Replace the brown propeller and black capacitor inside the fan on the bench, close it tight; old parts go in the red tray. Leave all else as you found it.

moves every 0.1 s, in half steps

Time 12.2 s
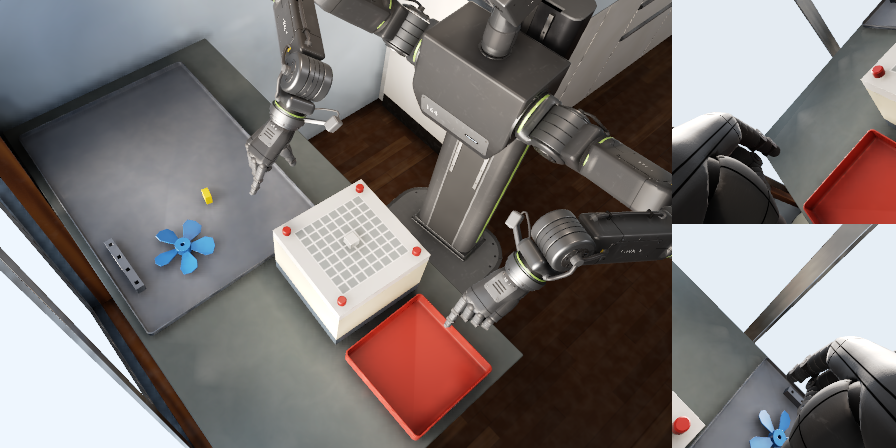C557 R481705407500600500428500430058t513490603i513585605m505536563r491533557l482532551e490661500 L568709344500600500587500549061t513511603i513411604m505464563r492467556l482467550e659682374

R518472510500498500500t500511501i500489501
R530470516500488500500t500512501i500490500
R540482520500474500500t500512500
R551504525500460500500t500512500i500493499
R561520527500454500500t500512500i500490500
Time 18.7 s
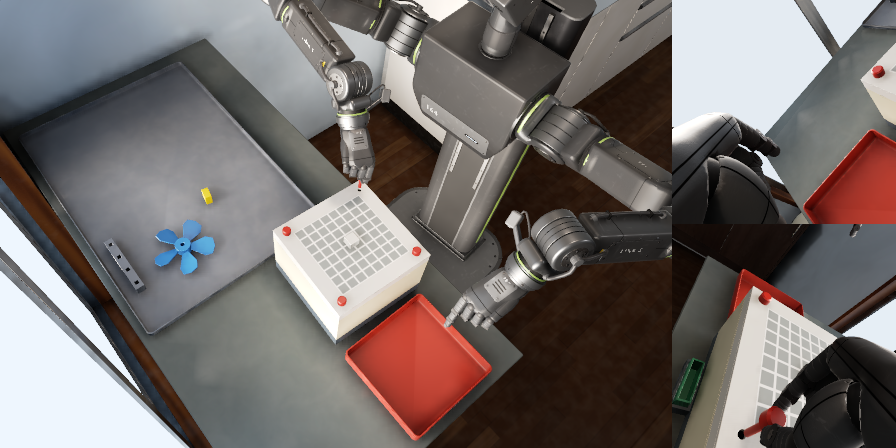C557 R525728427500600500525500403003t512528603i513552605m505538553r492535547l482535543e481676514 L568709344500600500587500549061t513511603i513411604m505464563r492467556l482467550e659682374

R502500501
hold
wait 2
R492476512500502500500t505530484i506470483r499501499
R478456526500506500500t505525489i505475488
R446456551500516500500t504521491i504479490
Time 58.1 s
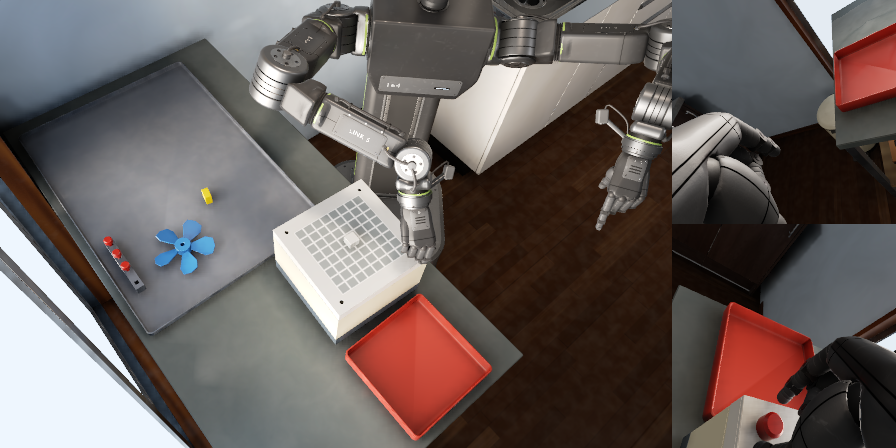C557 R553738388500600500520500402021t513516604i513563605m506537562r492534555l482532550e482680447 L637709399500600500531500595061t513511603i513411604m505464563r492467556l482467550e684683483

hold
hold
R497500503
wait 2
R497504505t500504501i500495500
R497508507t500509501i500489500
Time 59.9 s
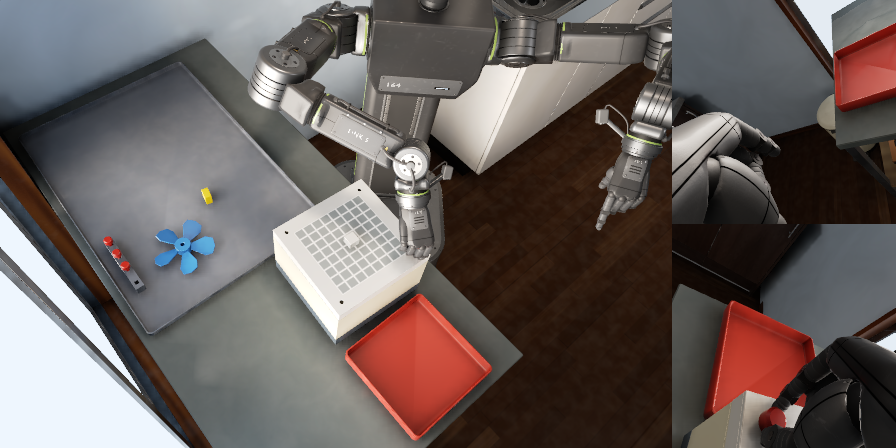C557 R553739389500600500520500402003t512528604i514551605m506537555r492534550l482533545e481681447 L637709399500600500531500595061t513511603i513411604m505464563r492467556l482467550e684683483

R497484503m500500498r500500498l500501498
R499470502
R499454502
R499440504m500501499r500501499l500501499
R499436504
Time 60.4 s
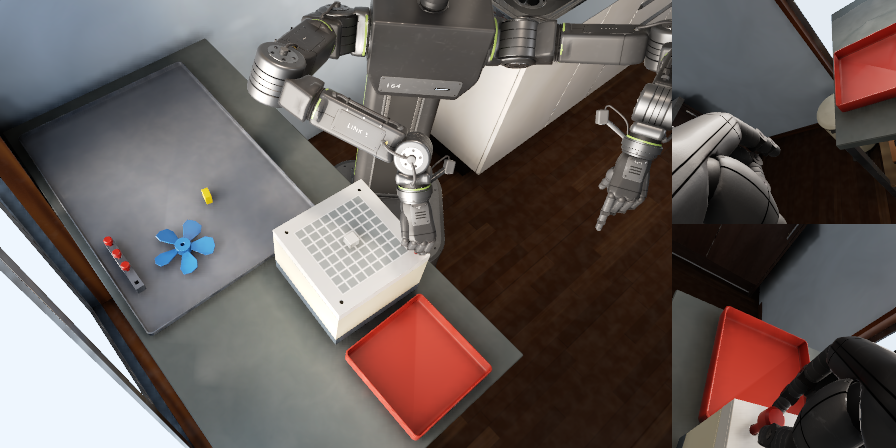C557 R553732389500600500520500402004t513528604i513551605m506538553r492534548l482534543e481679448 L637709399500600500531500595061t513511603i513411604m505464563r492467556l482467550e684683483

R499454504
hold
Rr499501499
hold
hold
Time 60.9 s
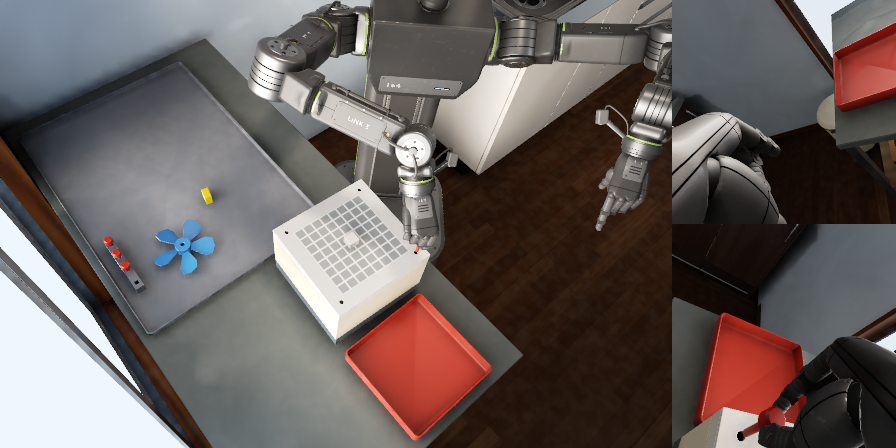C557 R553728388500600500520500402004t513528604i513551605m506538553r491535547l482535543e481677449 L637709399500600500531500595061t513511603i513411604m505464563r492467556l482467550e684683483

hold
hold
R484476502t504531483i506469482r500501500
R467458501500502500500t504526488i505474487e481482517
R431456502500510500500t503522491i504478490e459482528
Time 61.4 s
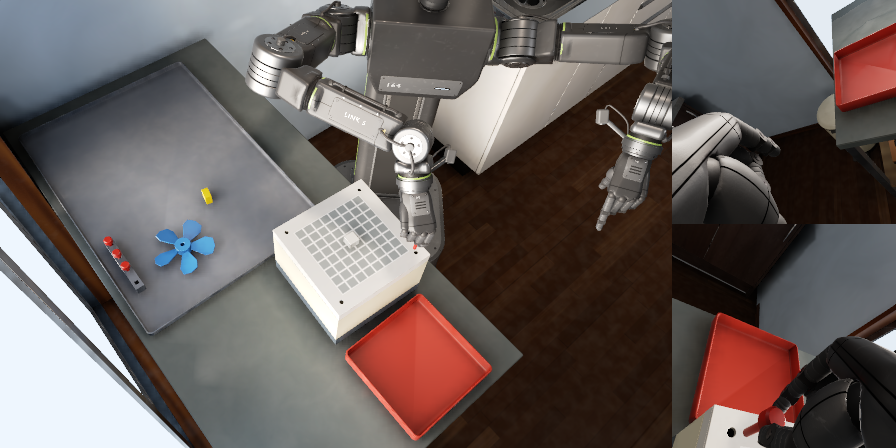C557 R551726388500600500520500402004t513528604i513551605m506538553r491536547l482535543e480676449 L637709399500600500531500595061t513511603i513411604m505464563r492467556l482467550e684683483

R398468501500520500500t502519492i503481492e441488536
R370484499500528500500t501517493i503483493e426500544
R355492497500532500500t501516494i503484494e421510547
R352496498500532500500t501515495i503485495e422512551
R350498498500530502500t500514496i502486495e426516552
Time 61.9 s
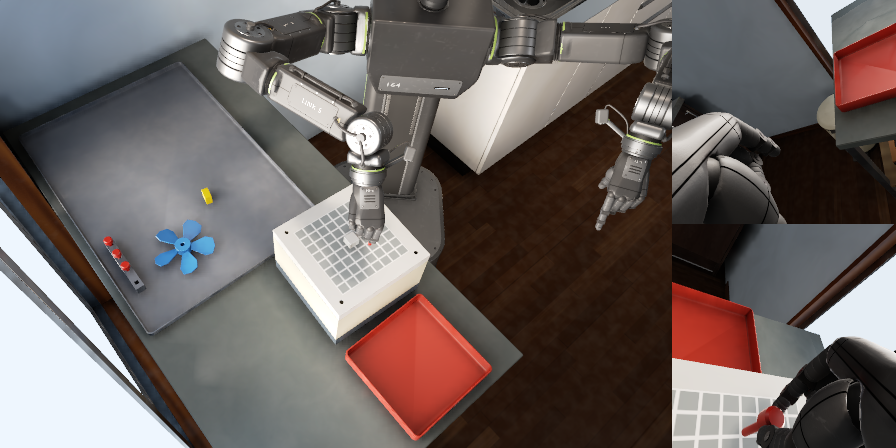C557 R528722388500600500503500400005t514527604i514552605m506538553r491536547l482535543e466675458 L637709399500600500531500595061t513511603i513411604m505464563r492467556l482467550e684682483

R348498500500530502500t500513496e431516555
R348498500500530502500i502487495e437520554
R348498500500532500500e442522552
R350498498500532500500e448520551
R350502498500530500500t501512496i502488496
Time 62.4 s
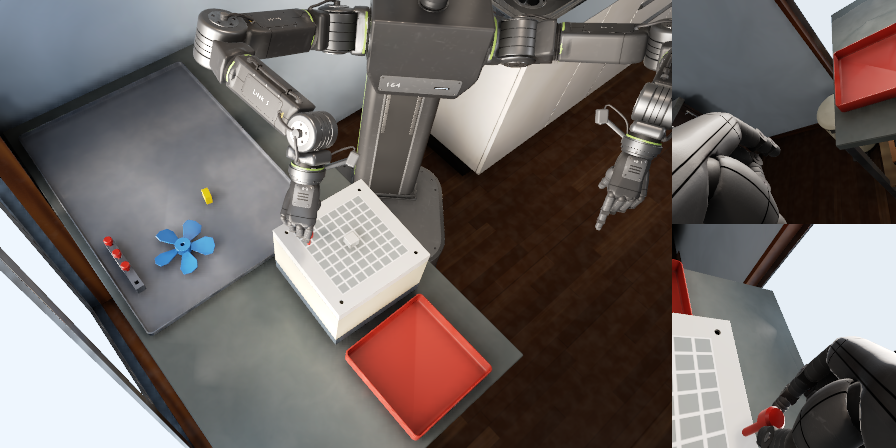C557 R495722387501600500480500402005t514527604i514552605m506538553r491536547l482535543e453679470 L637709399500600500531500595061t513511603i513411604m505464563r492467556l482467550e684683483

R350508498500530502500t500512496
R352520499500530502500
R352530499500530502500
R356540499500530502500e472530531
R356544499499530502500e477528526
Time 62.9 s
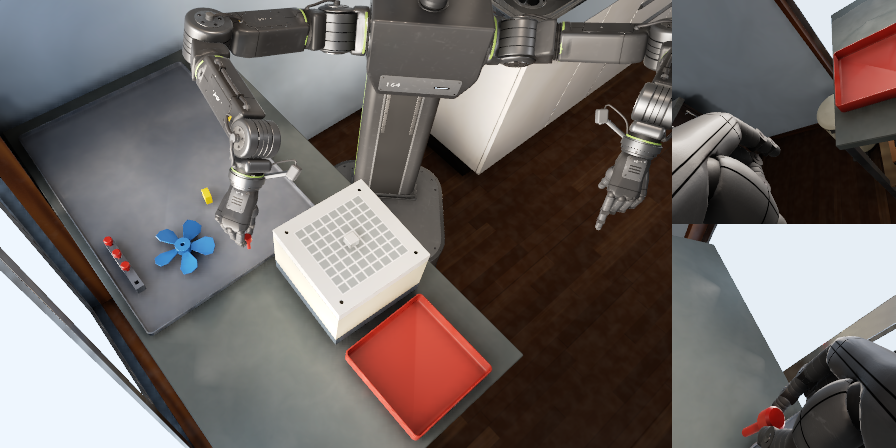C557 R465727387500600501461501408005t514527604i514552605m506538553r491536547l482535543e445685478 L637709399500600500531500595061t513511603i513411604m505464563r492467556l482467550e684682483

R360548500499528502500e481526523
R360552500499528502500e485526516
R360554500500528500500
R360554500500530500500
R360552500498530500500
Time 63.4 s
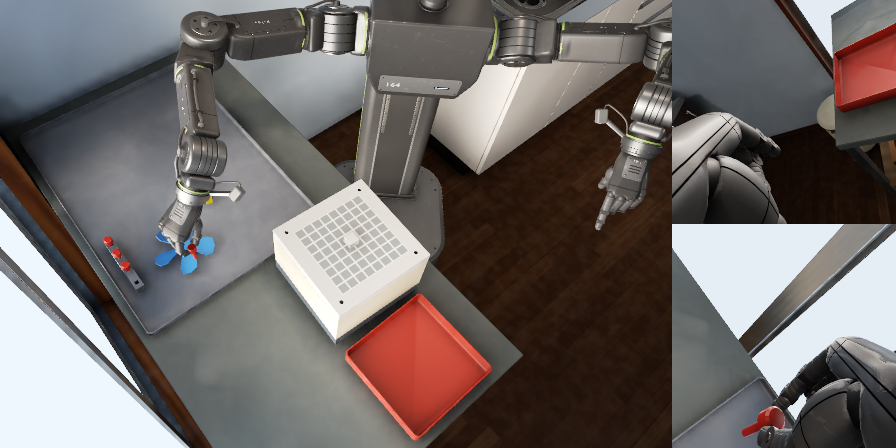C557 R437737386501600501443501418005t514527604i514552605m506538553r491536547l482535543e442691481 L637709399500600500531500595061t513511603i513411604m505464563r492467556l482467550e684682483

R360552500499530502500
R362552497499528502500
R364554497499528502500e516524461
R376562498499524502500e520526454
R395570498499522502500
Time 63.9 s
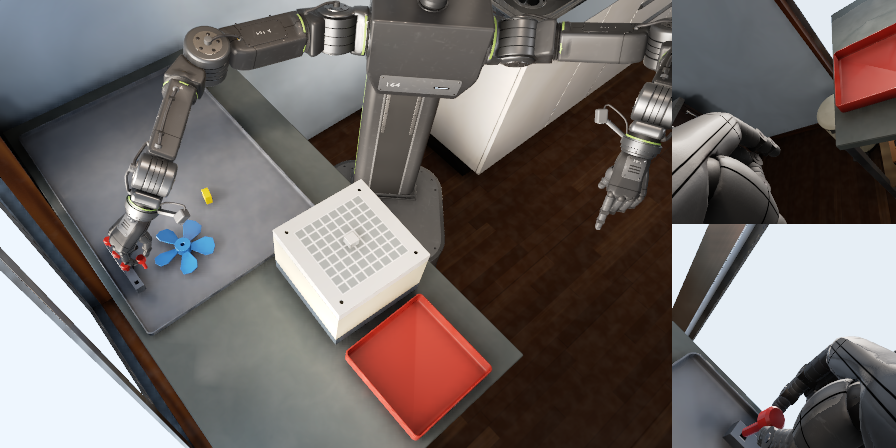C557 R413747386501600501430501429005t514527604i514552605m506538553r491536547l482535543e443696477 L637709399500600500531500595061t513511603i513411604m505464563r492467556l482467550e684682483

R430574500
R463572500499508502500
R488552501
hold
hold
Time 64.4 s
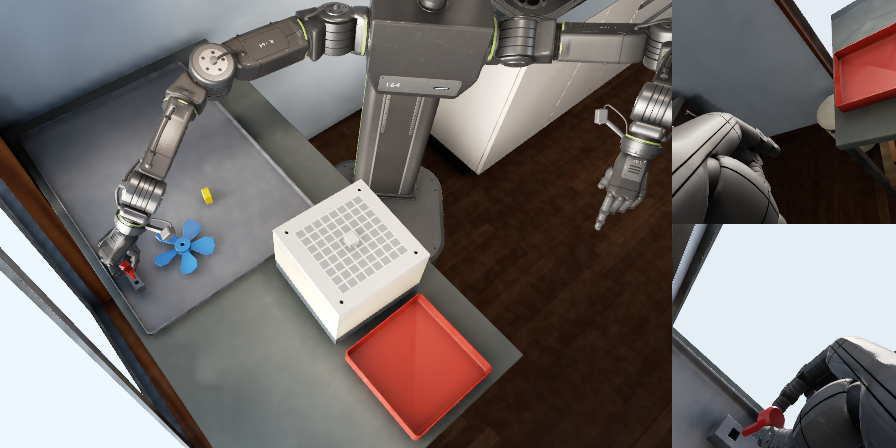C557 R403760386500600500426500433005t514527604i514552605m506538553r491536547l482535543e446702472 L637709399500600500531500595061t513511603i513411604m505464563r492467556l482467550e684682483

hold
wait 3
R504498501
hold
R507498503
hold
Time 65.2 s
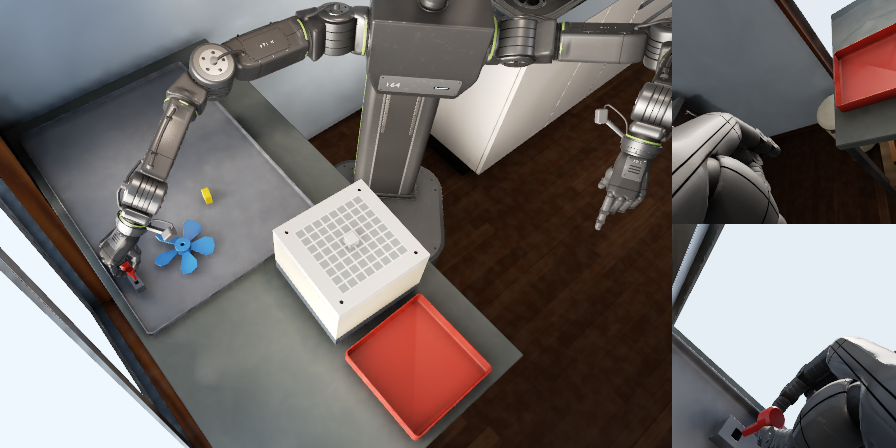C557 R404760385500600500426500433005t514527604i514552605m506538553r491536547l482535543e446702472 L637709399500600500531500595061t513511603i513411604m505464563r492467556l482467550e684682483

R503498503
hold
hold
R502504500
R504510499498500500500
R502514500
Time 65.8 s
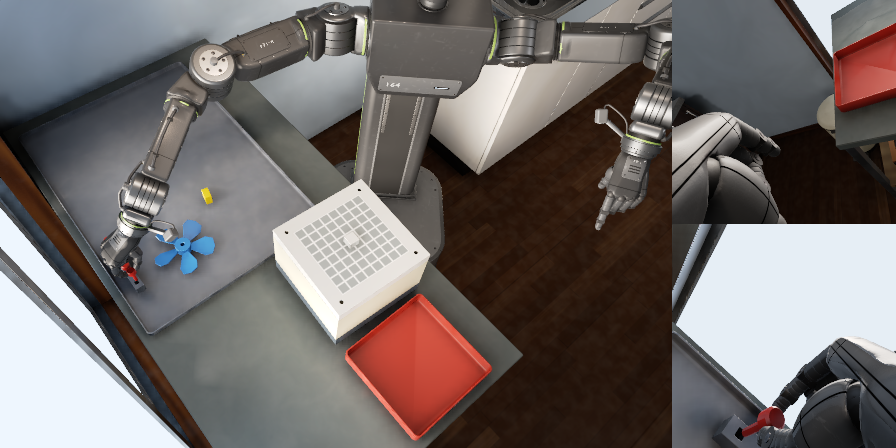C557 R404761385500600500426500433005t514527604i514552605m506538553r491536547l482535543e446702472 L637709399500600500531500595061t513511603i513411604m505464563r492467556l482467550e684682483

R500514500
R496512501
R496510501
R499514502
R500516502
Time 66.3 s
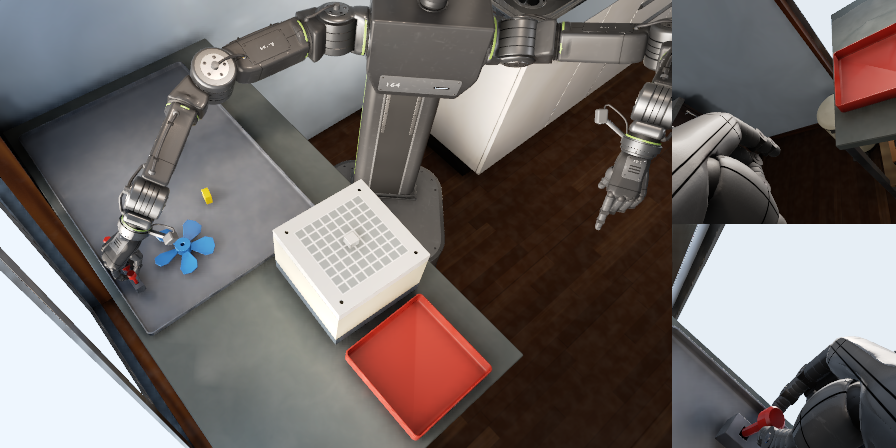C557 R404764385500600500426499433005t514527604i514552605m506538553r491536547l482535543e446704471 L637709399500600500531500595061t513511603i513411604m505464563r492467556l482467550e684682483

hold
R500506502
hold
hold
hold
R502510501t501509497i501491497
